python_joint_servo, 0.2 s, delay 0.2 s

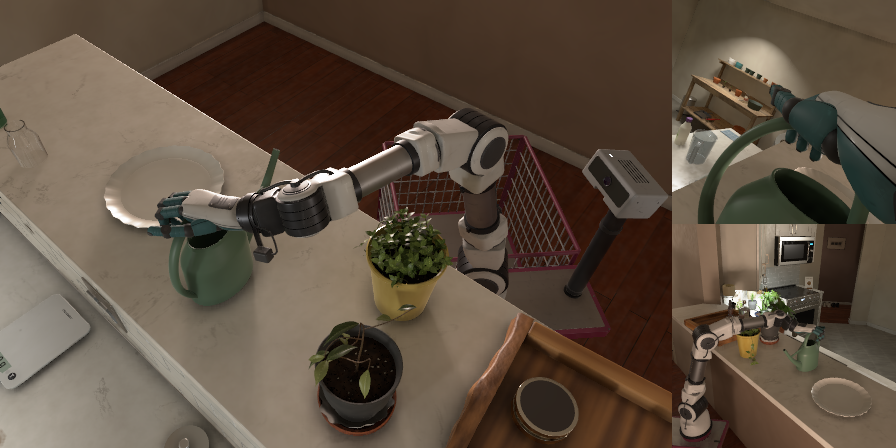R joints 105 10 47 82 -73 50 82, 431 -739 139, -6 -58 -81, -33 -75 57, 0, tips 64 95 80, 23 69 99, 5 71 104, -13 67 100. Camera 1027 -514 840, -66 4 -75, 7 100 0
arm.servo_j([1.831, 0.173, 0.823, 1.433, -1.269, 0.867, 1.428])
arm.gripper.move(0.000)
arm.move_thumb(0.064, 0.095, 0.080)
arm.move_index(0.023, 0.069, 0.099)
arm.move_middle(0.005, 0.071, 0.104)
arm.move_ring(-0.013, 0.067, 0.100)

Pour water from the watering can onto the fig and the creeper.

arm.servo_j([1.831, 0.173, 0.821, 1.428, -1.266, 0.866, 1.425])
